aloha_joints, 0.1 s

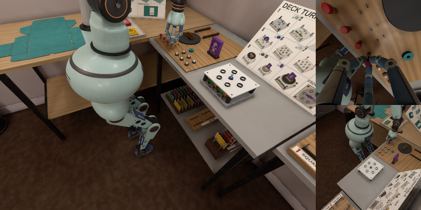R joints -12 19 134 -3 25 81, 289 68 857, -11 -2 -99, 41 -91 -3, 9, tips 0 -13 147, 9 5 146, -12 8 147. Torso joints 263. Base. Camera -155 -623 1278, 30 57 -77, 89 -45 2
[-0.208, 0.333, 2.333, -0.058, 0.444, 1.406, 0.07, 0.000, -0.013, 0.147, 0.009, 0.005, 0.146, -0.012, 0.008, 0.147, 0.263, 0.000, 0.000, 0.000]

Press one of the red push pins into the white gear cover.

[-0.207, 0.345, 2.333, -0.059, 0.433, 1.408, 0.00, 0.000, 0.001, 0.140, -0.006, -0.004, 0.136, 0.005, -0.005, 0.136, 0.263, 0.000, 0.000, 0.000]
